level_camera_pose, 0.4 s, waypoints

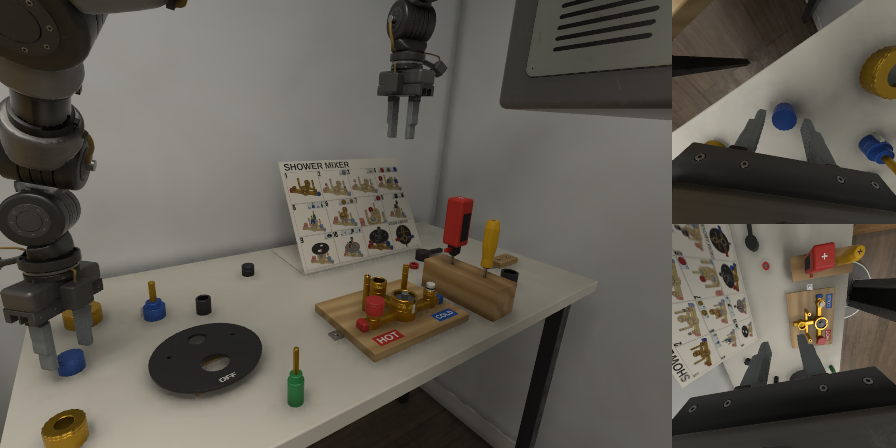R 139 27 786, 0 100 0, 64 0 -77, 37. L -386 349 461, 0 100 -1, 18 1 98, 50. Base. Camera 386, 1 29 96, 100 -4 0
R535507446500600500564500423037 L404587365500600499518501598050 B500500500

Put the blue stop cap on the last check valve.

L403591365500600499518501598050
